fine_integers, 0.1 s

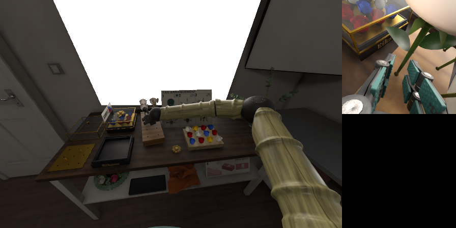R 801 310 868, 52 54 -66, 72 -70 0, 26. Base. Camera 138 14 1394, 82 13 -55, 16 -99 0
80141,31042,86781,-23968,-10059,-10838,2600,0,0,0

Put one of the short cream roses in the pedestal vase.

80310,31341,86516,-23940,-10058,-10890,2600,-1,1,1
